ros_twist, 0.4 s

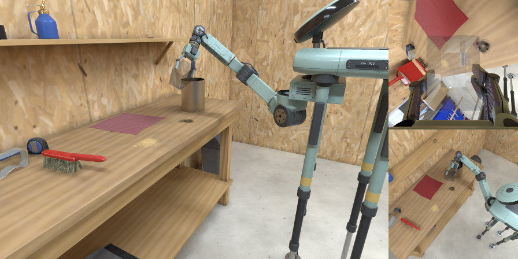R 798 25 1178, 5 60 -79, -54 -65 -53, 79. Camera 62 1183 1345, 47 -81 -35, -87 -50 -1

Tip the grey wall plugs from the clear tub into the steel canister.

twist: {linear: {x: 0.033, y: -0.112, z: 0.030}, angular: {x: 0.50, y: 0.15, z: -0.22}}
gripper: {position: 0.071}
